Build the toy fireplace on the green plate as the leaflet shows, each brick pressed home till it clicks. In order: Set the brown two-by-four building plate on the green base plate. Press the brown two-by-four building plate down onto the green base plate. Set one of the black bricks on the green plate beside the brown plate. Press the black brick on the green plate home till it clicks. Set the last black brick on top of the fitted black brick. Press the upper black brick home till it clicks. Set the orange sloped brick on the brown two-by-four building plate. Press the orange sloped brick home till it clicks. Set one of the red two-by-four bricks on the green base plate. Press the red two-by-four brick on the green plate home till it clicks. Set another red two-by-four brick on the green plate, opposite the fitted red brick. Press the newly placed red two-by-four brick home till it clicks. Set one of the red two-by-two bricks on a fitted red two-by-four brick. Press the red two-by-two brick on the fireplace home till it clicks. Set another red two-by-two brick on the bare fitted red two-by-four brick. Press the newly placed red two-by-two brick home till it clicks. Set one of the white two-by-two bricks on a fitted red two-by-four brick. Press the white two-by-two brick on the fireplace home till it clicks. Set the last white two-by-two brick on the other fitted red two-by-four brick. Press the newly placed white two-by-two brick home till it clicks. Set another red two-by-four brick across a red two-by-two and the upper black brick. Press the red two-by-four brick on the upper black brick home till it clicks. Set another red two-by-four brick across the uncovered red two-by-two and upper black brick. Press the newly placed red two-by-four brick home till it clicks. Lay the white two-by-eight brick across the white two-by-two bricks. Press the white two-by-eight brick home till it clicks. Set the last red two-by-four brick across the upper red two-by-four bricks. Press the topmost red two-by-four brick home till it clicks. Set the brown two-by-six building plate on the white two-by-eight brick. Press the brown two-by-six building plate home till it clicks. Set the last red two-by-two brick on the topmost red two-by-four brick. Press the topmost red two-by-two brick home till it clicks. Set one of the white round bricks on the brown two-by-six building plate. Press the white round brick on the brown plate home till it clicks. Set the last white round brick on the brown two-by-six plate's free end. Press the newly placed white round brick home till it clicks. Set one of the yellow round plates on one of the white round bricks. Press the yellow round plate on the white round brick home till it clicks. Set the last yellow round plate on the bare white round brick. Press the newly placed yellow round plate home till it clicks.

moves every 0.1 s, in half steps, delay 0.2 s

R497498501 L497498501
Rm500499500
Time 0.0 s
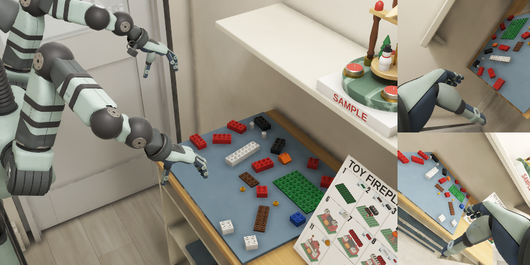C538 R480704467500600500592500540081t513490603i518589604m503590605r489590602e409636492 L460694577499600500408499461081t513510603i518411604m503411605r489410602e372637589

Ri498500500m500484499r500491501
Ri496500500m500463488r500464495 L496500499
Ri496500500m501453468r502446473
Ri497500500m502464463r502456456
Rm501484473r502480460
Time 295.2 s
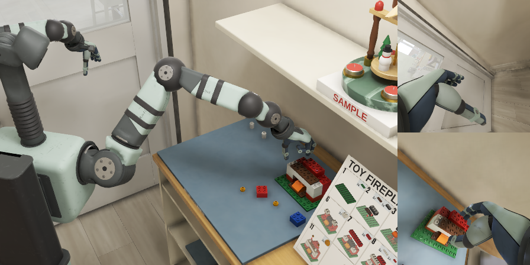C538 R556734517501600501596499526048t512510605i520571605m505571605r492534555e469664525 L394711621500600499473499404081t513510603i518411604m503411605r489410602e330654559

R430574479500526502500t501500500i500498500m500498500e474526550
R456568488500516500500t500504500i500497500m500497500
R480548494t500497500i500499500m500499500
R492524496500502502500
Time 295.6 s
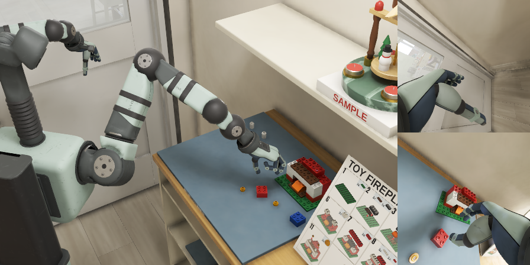C538 R536746512500600500600500500040t513515604i520568605m505567605r492534555e457666539 L394711621500600499473499404081t513510603i518411604m503411605r489410602e330654559

hold
hold
hold
hold
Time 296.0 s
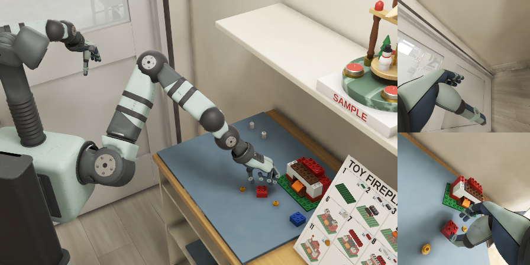C538 R534753512500600500600500497041t513512604i520567605m505566605r492534555e458669541 L394711621500600499473499404081t513510603i518411604m503411605r489410602e330654559

hold
R498500498
R500500498
hold
hold
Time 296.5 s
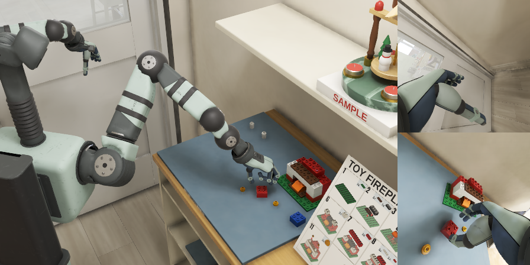C538 R534753512500600500600500497042t513512604i520567605m505566605r492534555e459669541 L394711621500600499473499404081t513510603i518411604m503411605r489410602e330654559

hold
R498520498500500498500
R498540496
R498540494
R498526496
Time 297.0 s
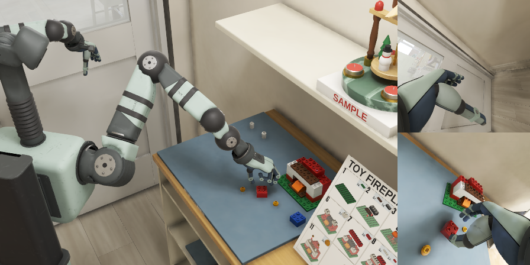C538 R534754512500600500600500497042t513512604i520567605m505566605r492534555e460670541 L394711621500600499473499404081t513510603i518411604m503411605r489410602e330654559

hold
R496500500
hold
hold
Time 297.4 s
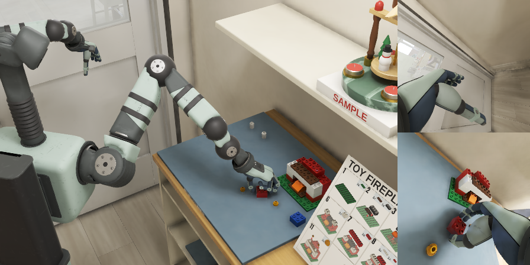C538 R534761511500600500600500497042t513512604i520567605m505566605r492534555e463673542 L394711621500600499473499404081t513510603i518411604m503411605r489410602e330654559

R500498498t500502500i500498500m500499500
Rt500505500i500495500m500495500
R498498498t500508500i500491500m500492500
Rt500511500i500490500m500490500
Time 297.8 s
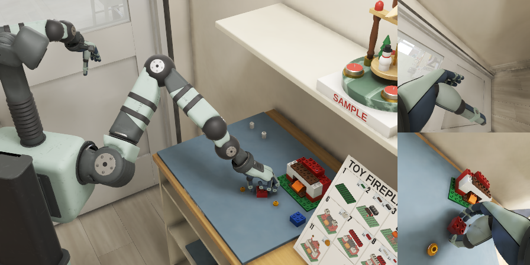C538 R534761512500600500600500497042t513512604i520566605m505566605r492534555e463673542 L394711621500600499473499404081t513510603i518411604m503411605r489410602e330654559

Rt500511500i500492500m500490500
Rt500501500i500498500m500499500
Rt501508498i499495498m500497498r500500499
Rt501516495i499492497m500494496r500500497
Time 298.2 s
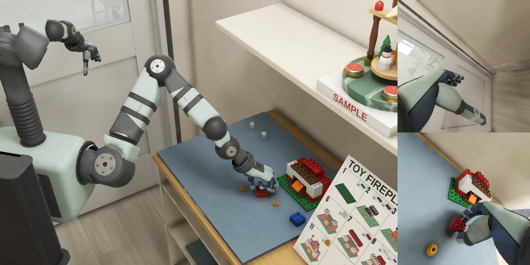C538 R534761511500600500600500497028t513518605i520559606m505559606r492534555e463673542 L394711621500600499473499404081t513510603i518411604m503411605r489410602e330654559

R498496498t502519495i499491497m500493497
R500480498t502519495i499490498m499491498
R508460502500496500500m499491498r500500498
R528436506500488500500r500500498
